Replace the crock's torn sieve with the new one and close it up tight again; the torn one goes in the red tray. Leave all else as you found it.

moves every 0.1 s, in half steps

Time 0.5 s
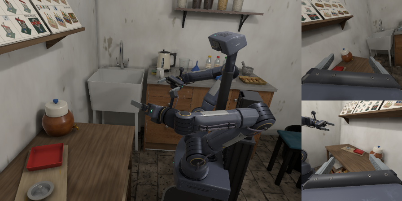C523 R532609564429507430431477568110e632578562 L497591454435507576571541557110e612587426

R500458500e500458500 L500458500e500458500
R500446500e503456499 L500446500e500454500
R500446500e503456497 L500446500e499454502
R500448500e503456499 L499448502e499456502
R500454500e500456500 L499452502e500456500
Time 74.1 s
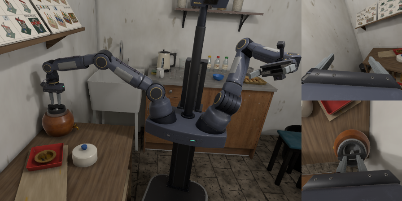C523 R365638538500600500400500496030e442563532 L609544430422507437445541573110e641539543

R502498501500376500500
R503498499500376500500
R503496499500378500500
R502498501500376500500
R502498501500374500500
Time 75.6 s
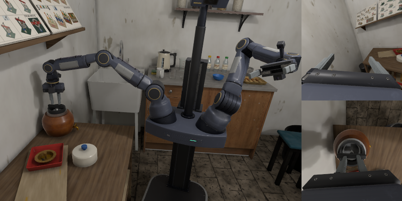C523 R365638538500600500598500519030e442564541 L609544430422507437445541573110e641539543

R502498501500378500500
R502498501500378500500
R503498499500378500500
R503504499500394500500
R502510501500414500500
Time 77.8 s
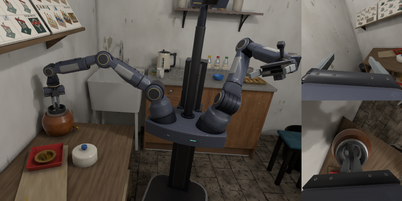C523 R365643538500600500590500543013e441566543 L609544430422507437445541573110e641539543

R502498501500612500500
R503498499502612501500e500496494
R503498499500612500500
R504498500500612500500
R504498500500612500500
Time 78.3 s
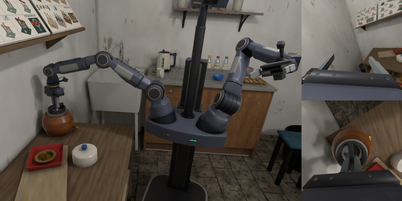C523 R365643538500600500585500448013e441565540 L609544430422507437445541573110e641539543

R504498500500612500500
R504498500500612500500
R504498500500610500500
R504498500500614500500
R504498500500614500500
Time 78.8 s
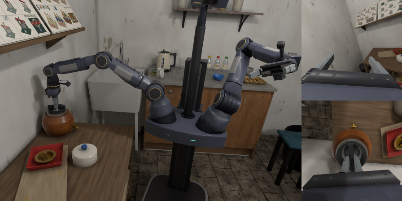C523 R365643539500600500503500400013e441565537 L609544430422507437445541573110e641539543

R504498500500614500500
R504498500500614500500
R505498498500614500500
R505498498500612500500
R503498497500612500500
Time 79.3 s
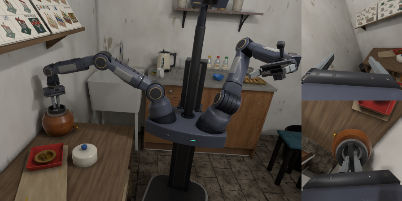C523 R365643539500600500417500444013e441564533 L609544430422507437445541573110e641539543

R503498497500612500500
R503498497500612500500
R503498497500612500500
R503498497500614500500
R503498497500614500500
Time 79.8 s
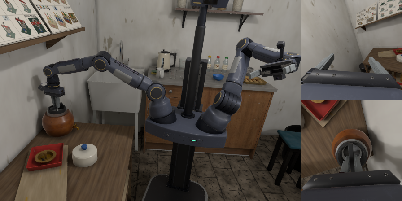C523 R365643539500600500408500540013e441565529 L609544430422507437445541573110e641539543

R503498499500610500500
R503498499500610500500
R503498499500600500500
R503498499500588500500e500502496
R503498499500576500500
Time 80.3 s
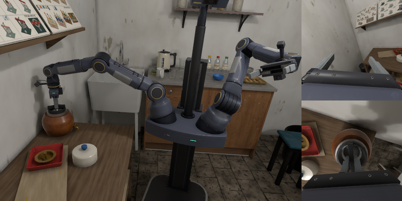C523 R365644539500600500475500597013e440566526 L609544430422507437445541573110e641539543

R503498499500562500500
R503500499500546500500e496512472
R503500499500534500500e494526448
R504500500500526500500e490536437
R503500499500522500500e490542441
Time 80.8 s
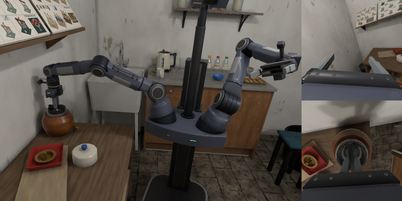C523 R365644539500600500514500599013e439570517 L609544430422507437445541573110e641539543

R502498501500500500500e501498503
hold
R502498501
hold
hold
R502498501500496500519
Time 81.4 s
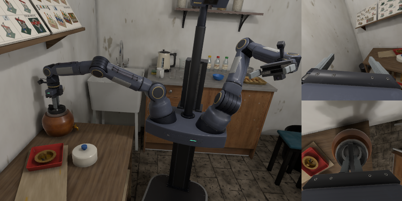C523 R365644539500600500516500599013e439570517 L609544430422507437445541573110e641539543

hold
hold
hold
hold
hold
R503496499
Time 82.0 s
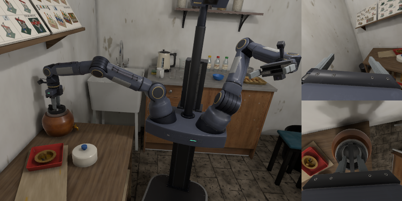C523 R365644539500600500514500599032e439570517 L609544430422507437445541573110e641539543

R503480499
R503458499500498500526
R519446482499496502500
R542448457497490503500
R567464429494480504500
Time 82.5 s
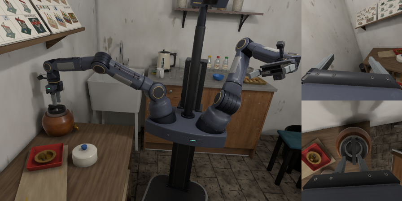C523 R369635535499600499511501599043e444562515 L609544430422507437445541573110e641539543

R584486410491468507500
R594500396487454510500
R596504395484444513500
R596504397485438515500
R593504398485436520500
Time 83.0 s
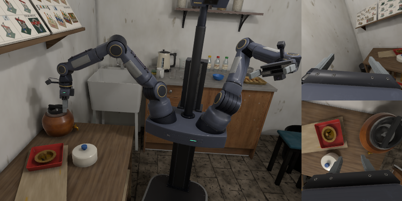C523 R391634510492599486470511595058e465539512 L609544430422507437445541573110e641539543

R595502395485434524500
R594502396485436524500
R593512398487438525500
R590524401490440528500
R578544414491450527500
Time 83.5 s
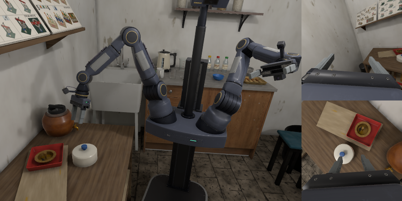C523 R413636485484594469425508565058e479529522 L609544430422507437445541573110e641539543

R559564432493462521500
R537574459497478512500
R519570480498490506500
R509552493
R504534500
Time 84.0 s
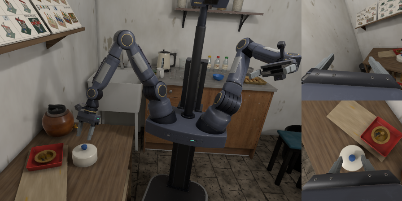C523 R424653472480590461411499545058e470534519 L609544429422507437445541573110e641539543

R502516501
hold
hold
hold
R498516499500502500500
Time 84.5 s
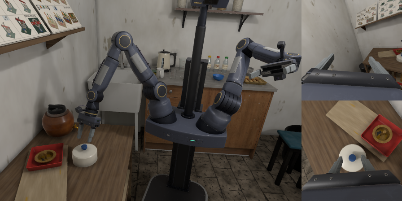C523 R424655472480590461411499545058e468535519 L609544430422507437445541573110e641539543

R497534497
R496550494501502498500
R495548496
R499540497500502500500
R500526500
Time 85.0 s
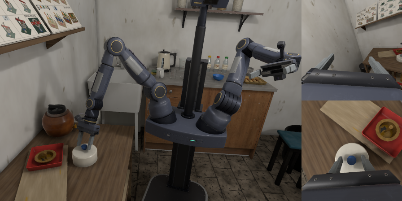C523 R423667471480590462412500547058e459543519 L609544430422507437445541573110e641539543

R500512500
R500504500
hold
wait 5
R502500501
hold
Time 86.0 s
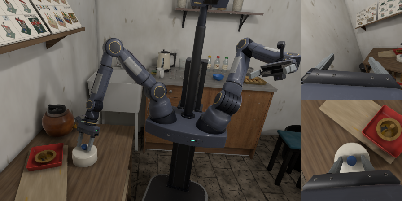C523 R423668471479590462412500547058e456545521 L609544430422507437445541573110e641539543

hold
hold
R500498500500500500460
R500498500500500500460
R500498500500500500460
hold
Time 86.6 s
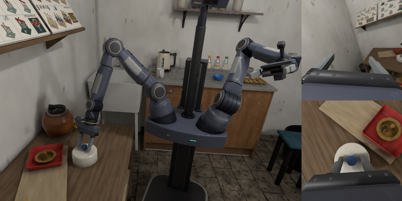C523 R423668471480590462412500547056e456545520 L609544430422507437445541573110e641539543

R501500503500500500460
R501500503500500500460
hold
hold
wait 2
R502486501
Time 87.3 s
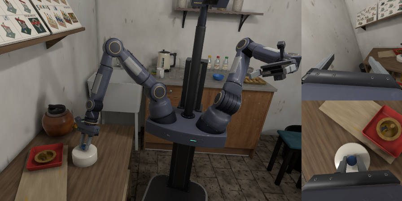C523 R423668471480590462412500547029e456545520 L609544430422507437445541573110e641539543

R502468501
R501438498
R500416500
R500390500
R502378501
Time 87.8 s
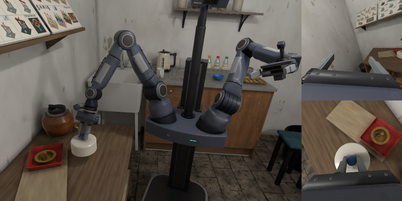C523 R423648471480590462412500547029e472533516 L609544429422507437445541573110e641539543

R495372507e578454557
R483374519500502500500
R462386543500508500500
R446404562500516500500
R427432580500524500500
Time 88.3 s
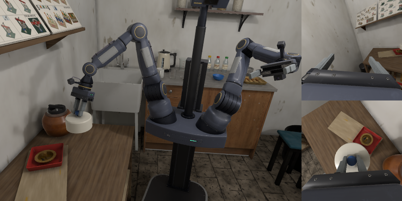C523 R415620481477590463415500553029e486526533 L609544430422507437445541573110e641539543

R415458592499528502500
R411480597499528502500
R410490599500528500500
R410494599502526501500
R410494601502526501500
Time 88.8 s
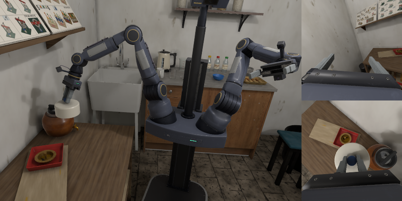C523 R394616503470590469429500571029e481527528 L609544430422507437445541573110e641539543

R412494600499526502500
R411494603499528502500
R411494603502528501500
R416498595502526501500
R427514584499522502500
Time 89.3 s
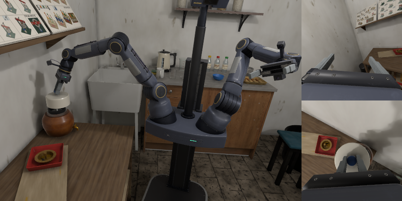C523 R371615529463590477448500585029e464538520 L609544430422507437445541573110e641539543

R444532565499518502500
R469548537
R489554515
R502544501
R505526498
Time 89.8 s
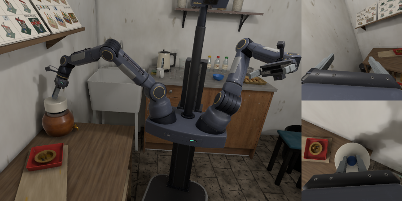C523 R363628538461590480455500589029e454548520 L609544430422507437445541573110e641539543

R504510500
hold
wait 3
R503496499
R503494497
hold
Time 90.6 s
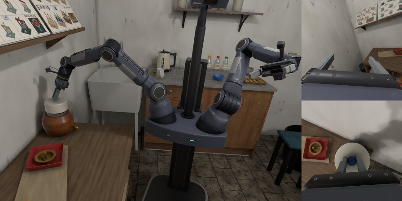C523 R364628538461590480455500589029e454548520 L609544430422507437445541573110e641539543

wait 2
R502500501
R502504501
R502506501502502501500
R502506501
R503506499500500500500
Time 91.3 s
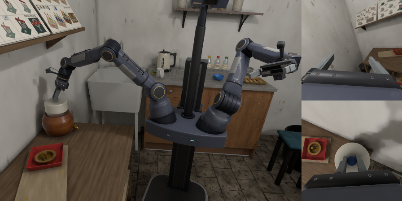C523 R364630538461590481455499589029e453548520 L609544430422507437445541573110e641539543

R503508499
R502508501
R502508501
R502508501
R503506499
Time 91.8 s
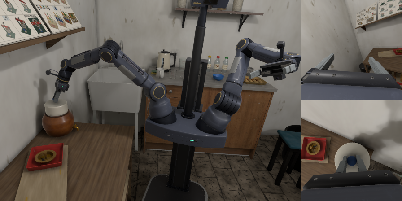C523 R364633538461590481455500589029e452549520 L609544430422507437445541573110e641539543

R503506499
R502506501
R502506501
hold
R502496501
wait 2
R503498499
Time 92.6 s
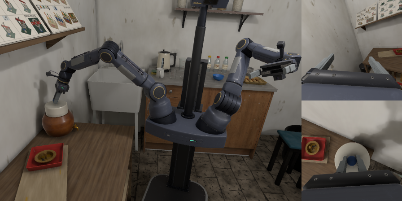C523 R364634538461590481455500589029e452550520 L609544430422507437445541573110e641539543

hold
hold
R502498501500500500531
hold
hold
R503498499
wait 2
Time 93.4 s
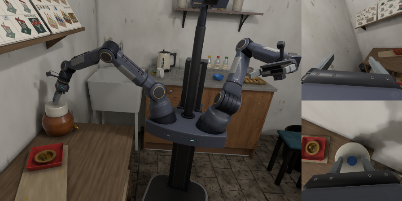C523 R364634538461590481455500589057e452550520 L609544430422507437445541573110e641539543

R504496502
R511480505500502500500
R519460510500504500500
R541438522499508502500
R565430532499512502500
